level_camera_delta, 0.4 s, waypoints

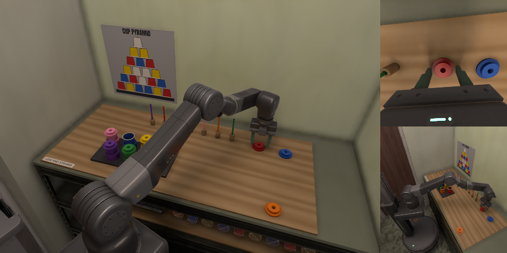R 317 791 925, -1 100 0, 95 1 -31, 60. Base. Camera 826, 0 60 80, 100 1 0

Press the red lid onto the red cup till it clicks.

R500506500500500500500
